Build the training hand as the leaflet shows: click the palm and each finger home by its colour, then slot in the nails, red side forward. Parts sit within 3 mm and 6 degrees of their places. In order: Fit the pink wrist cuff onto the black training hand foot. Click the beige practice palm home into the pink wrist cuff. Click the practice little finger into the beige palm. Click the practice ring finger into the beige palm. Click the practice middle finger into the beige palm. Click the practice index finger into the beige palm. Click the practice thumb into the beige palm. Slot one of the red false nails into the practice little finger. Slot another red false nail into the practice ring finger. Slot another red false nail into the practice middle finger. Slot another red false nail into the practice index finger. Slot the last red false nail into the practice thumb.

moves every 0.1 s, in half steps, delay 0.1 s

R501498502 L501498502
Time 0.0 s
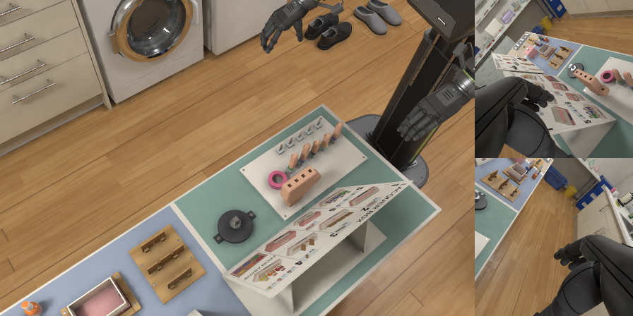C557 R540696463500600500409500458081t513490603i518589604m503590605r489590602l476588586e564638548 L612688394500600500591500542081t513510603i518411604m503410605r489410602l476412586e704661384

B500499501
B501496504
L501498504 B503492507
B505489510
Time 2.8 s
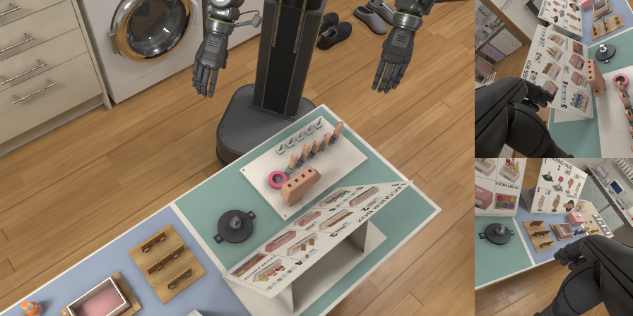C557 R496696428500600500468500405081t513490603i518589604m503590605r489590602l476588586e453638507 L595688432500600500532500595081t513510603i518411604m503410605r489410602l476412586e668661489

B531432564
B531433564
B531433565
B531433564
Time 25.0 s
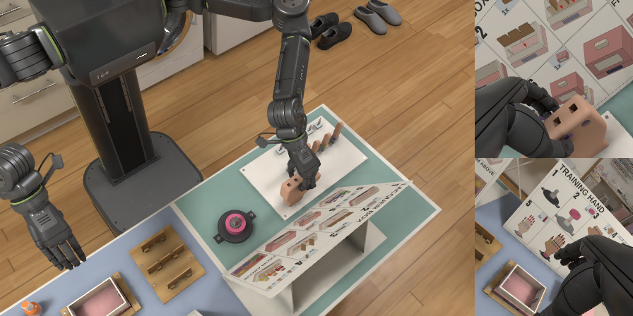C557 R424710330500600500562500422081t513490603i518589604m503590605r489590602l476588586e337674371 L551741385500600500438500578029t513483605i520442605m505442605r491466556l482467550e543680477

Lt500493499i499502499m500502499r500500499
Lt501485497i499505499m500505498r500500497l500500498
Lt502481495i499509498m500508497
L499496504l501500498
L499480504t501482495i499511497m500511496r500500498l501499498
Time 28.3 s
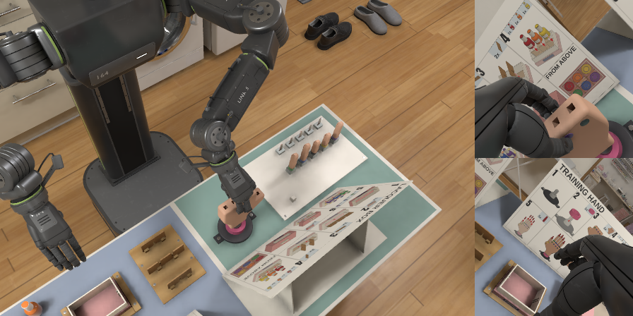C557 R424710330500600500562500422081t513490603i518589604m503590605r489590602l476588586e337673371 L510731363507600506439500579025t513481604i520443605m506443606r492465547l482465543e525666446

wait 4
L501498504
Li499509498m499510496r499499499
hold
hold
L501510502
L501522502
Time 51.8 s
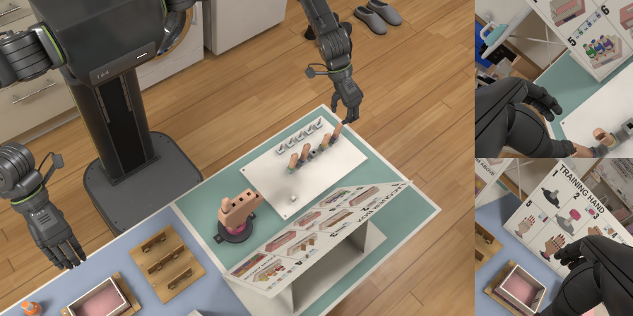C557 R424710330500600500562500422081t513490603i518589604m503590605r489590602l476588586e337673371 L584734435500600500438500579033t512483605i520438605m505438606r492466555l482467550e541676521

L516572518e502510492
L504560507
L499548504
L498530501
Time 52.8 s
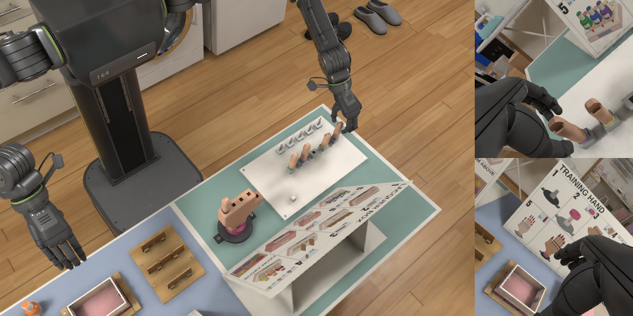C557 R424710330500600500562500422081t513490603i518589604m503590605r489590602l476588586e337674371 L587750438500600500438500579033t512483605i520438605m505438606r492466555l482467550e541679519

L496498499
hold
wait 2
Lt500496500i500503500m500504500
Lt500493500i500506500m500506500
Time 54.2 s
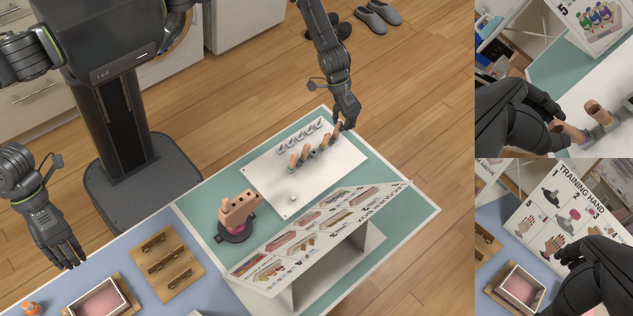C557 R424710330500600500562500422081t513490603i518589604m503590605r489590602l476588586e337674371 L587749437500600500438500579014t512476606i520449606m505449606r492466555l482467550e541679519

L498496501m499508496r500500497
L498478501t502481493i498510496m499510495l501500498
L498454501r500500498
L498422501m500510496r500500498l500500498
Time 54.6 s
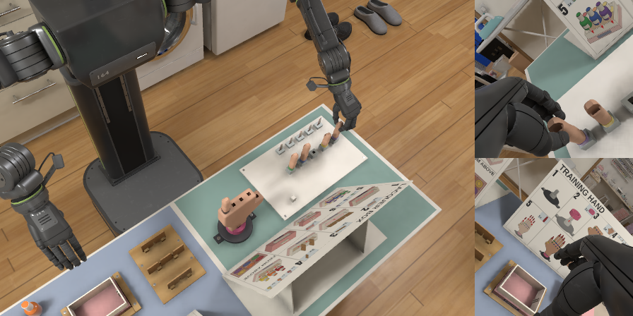C557 R424710330500600500562500422081t513490603i518589604m503590605r489590602l476588586e337674371 L587749438500600500438500579012t513473604i520448606m505448605r492467553l482467548e541679519

L496398499r500500498l500500498
L491382494
L479378483r500500498l500499498
L454398461
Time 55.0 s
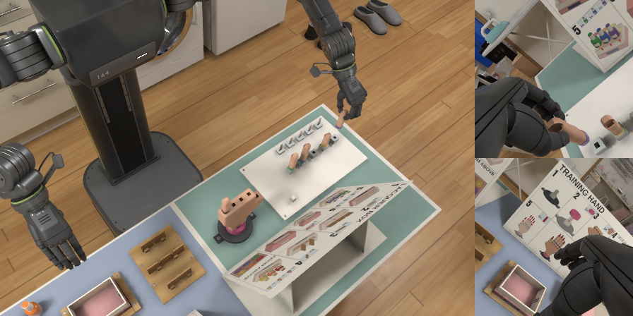C557 R424710330500600500562500422081t513490603i518589604m503590605r489590602l476588586e337674371 L587733437500600500438500579012t513473604i520449605m506448605r492467550l482467545e540677523

L431424437
L414450418r500499499l500499499e512466449
L406468410e513462437
L402476409e511460427
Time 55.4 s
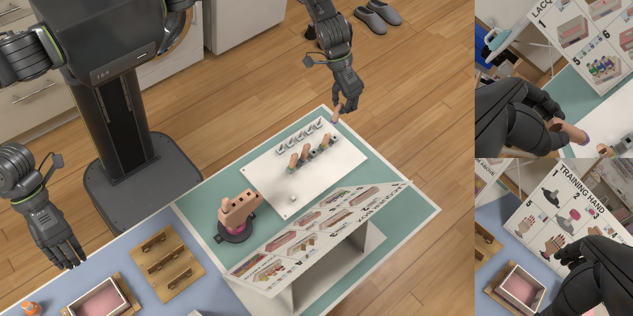C557 R424710330500600500562500422081t513490603i518589604m503590605r489590602l476588586e337674371 L577718427500600500438500579012t513473604i520449605m506448605r492467549l482466544e541672518

L400480409
L400480409r500499499
L402480409
L402480409
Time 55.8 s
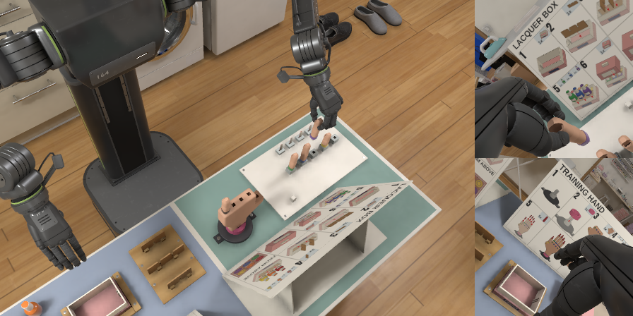C557 R424710330500600500562500422081t513490603i518589604m503590605r489590602l476588586e337673371 L560714411501600500438500578012t513473604i520449605m506448605r492466548l482465543e543666505

L402480409e489466399
L400478409e481464395
L402478409i499509497r499499499e474466391
L402478409e468472392
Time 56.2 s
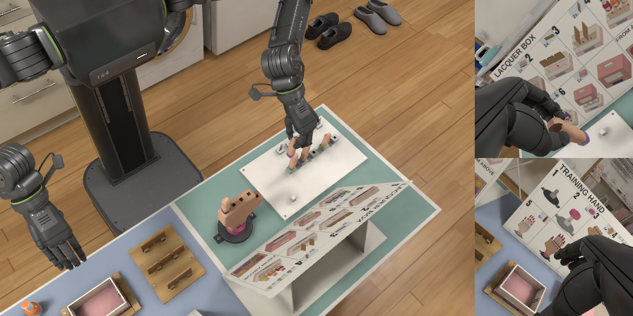C557 R424710330500600500562500422081t513490603i518589604m503590605r489590602l476588586e337674371 L543711394500600500438500578012t513473604i520449605m506448605r492465548l482465543e541660488

L402480409e460478390
L402482409e452482390
L401486411e446486395
L406494419e445492403
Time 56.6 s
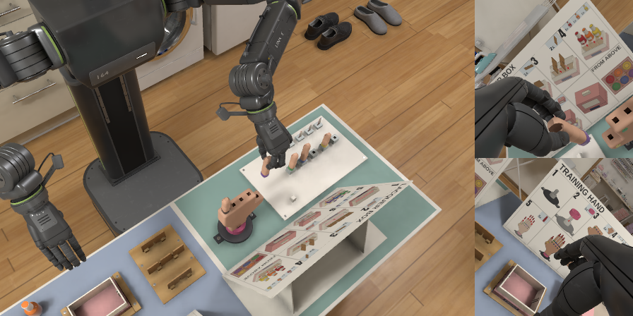C557 R424710330500600500562500422081t513490603i518589604m503590605r489590602l476588586e337674371 L526707377500600501438500578012t513473604i521449605m506448606r491464547l482465543e535655468

L415506431
L439520455
L463528475
L484522490
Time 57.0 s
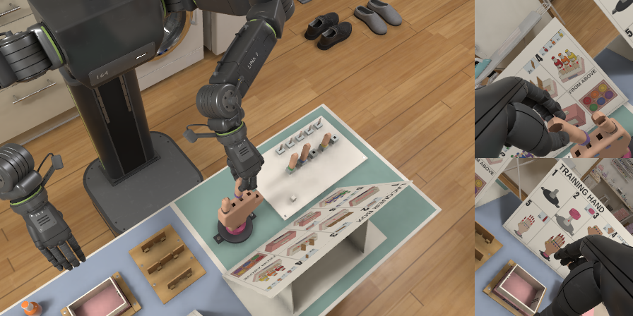C557 R424710330500600500562500422081t513490603i518589604m503590605r489590602l476588586e337673371 L510708364500600501438500578012t513473604i521449605m506448606r491464547l482465543e526655453

hold
hold
hold
hold
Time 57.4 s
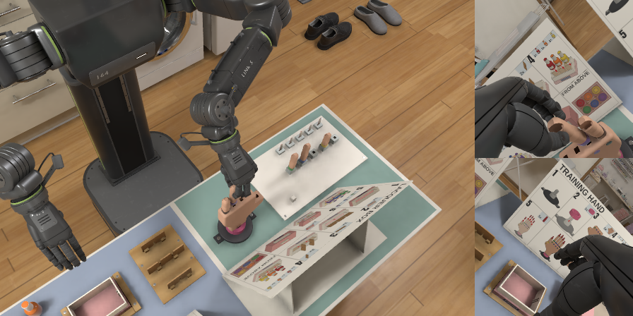C557 R424710330500600500562500422081t513490603i518589604m503590605r489590602l476588586e337673371 L508711362500600500438500579012t513473604i521449605m506448606r491464547l482465543e525656450

hold
L503500505
hold
L503498505
L501498504
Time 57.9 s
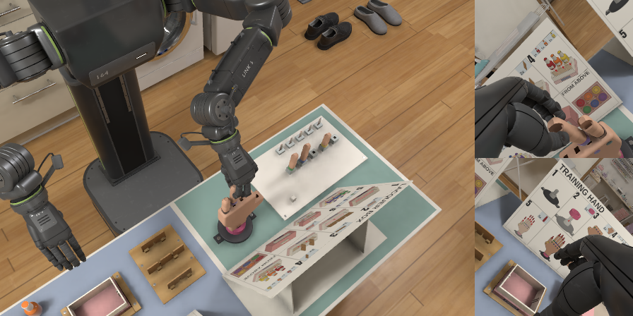C557 R424710330500600500562500422081t513490603i518589604m503590605r489590602l476588586e337673371 L509711363500600500438500579012t513473604i521449605m506448606r491464547l482465543e525656451

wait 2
L499500504500496498500
L499502504499494498500
L499506504499494496500
L501510504
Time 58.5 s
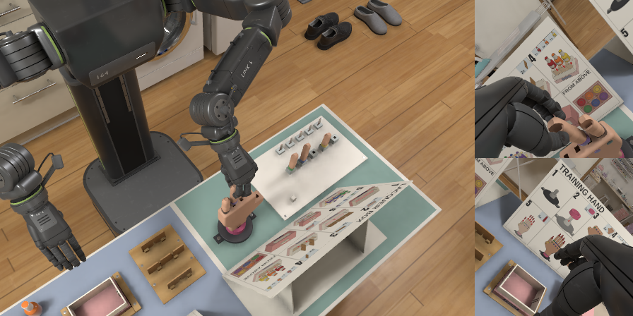C557 R424710330500600500562500422081t513490603i518589604m503590605r489590602l476588586e337673371 L509712363501600500437501577012t513473604i521449605m506448606r491464547l482465543e525656450

L501514504500498498500
L501518502500498500500
L500522502
L500526502
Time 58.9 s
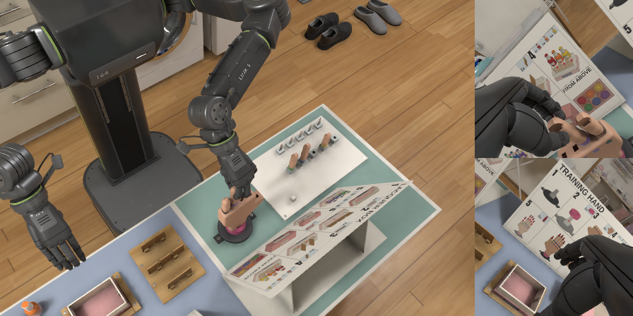C557 R424710330500600500562500422081t513490603i518589604m503590605r489590602l476588586e337673371 L509714363502600500435502576012t513473604i521449605m506448606r491464547l482465543e524657450

L499526504t503481493
L499526504
hold
hold
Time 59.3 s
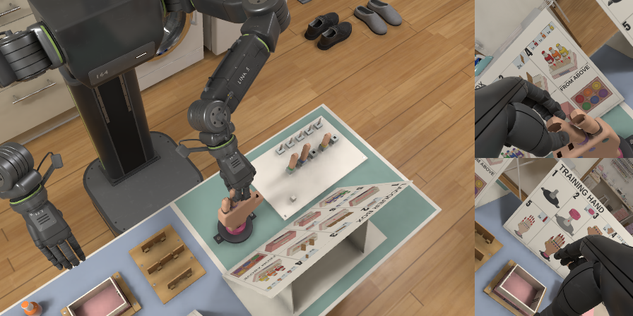C557 R424710330500600500562500422081t513490603i518589604m503590605r489590602l476588586e337673371 L508717363503600499435502576012t513473604i521448605m506448605r491464547l482465543e525659449

L502508500e497498497
L501500502
L501492502
L501486502
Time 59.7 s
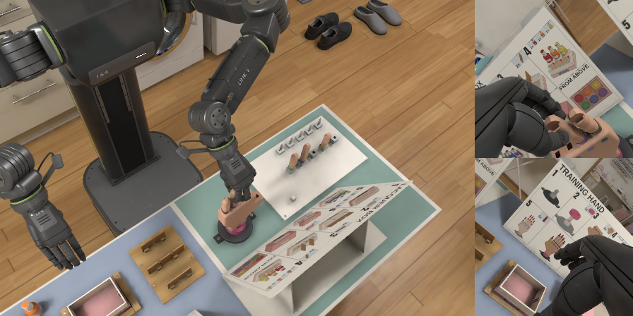C557 R424710330500600500562500422081t513490603i518589604m503590605r489590602l476588586e337673371 L509718363502600500435502576011t513472604i521449605m506448605r491464547l482465543e524659449

L501486502
hold
L499488504
hold
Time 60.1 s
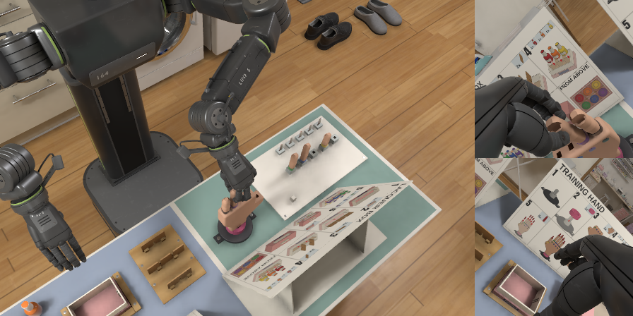C557 R424710330500600500562501422081t513490603i518589604m503590605r489590602l476588586e337673371 L509717363502600500435501576012t513473604i521449605m506448606r491464547l482465543e524658449

Lt503481494m498511495
Lt502486496i498507498m499508496
Lt501495499i499502500m500503499
Lt500500499i500499500m501499500
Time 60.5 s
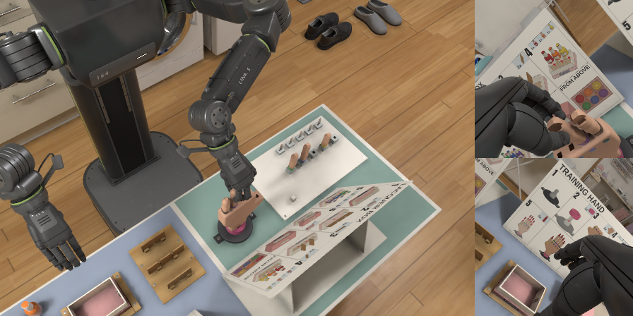C557 R424710330500600500562500422081t513490603i518589604m503590605r489590602l476588586e337673371 L509716363502600500435501576013t513473605i521449605m505448606r491464547l482465543e524658449

Lt500501500i501499500m501498500
Lt500502500i501498500m500498500
Lt500502500i500498500m500498500
Lt500505499i500495499m500495499r500501501l500500501
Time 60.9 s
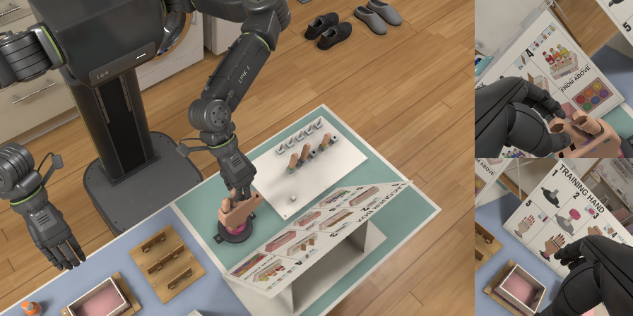C557 R424710330500600500562500422081t513490603i518589604m503590605r489590602l476588586e337673371 L509715363502600500435502576017t513475605i522446606m506446606r491464547l482465543e524657449

Lt500507499i499492499m500492499r501502503l500501503
Lt500506500r500501505
Li499496500m499497500l501502503
L501496504r500500502l501501503
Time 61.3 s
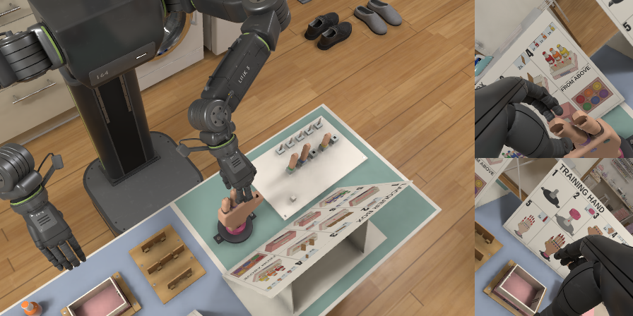C557 R424710330500600500562500422081t513490603i518589604m503590605r489590602l476588586e337673371 L509716363502600500435502576030t513481604i521439605m506439605r492466550l481466546e524658449

L503476505r500500502
L508458510
L520454521r500500502l500500502
L534466539r500500502
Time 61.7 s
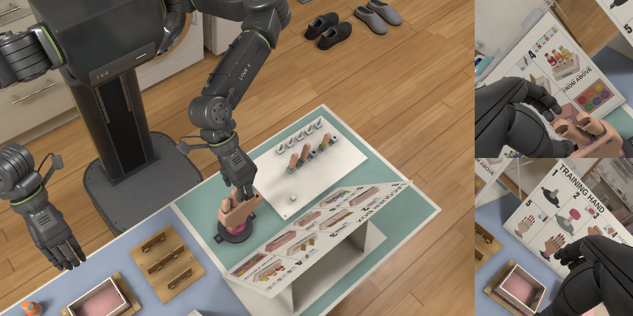C557 R424710330500600500562500422081t513490603i518589604m503590605r489590602l476588586e337673371 L509713363502600500435502576033t513483605i520438605m505438605r492466553l482467548e525656450

L552492557e536494558
L568516571500502500500r500500501e547504572
L578534582e552516584
L581540586501502502500e553526590
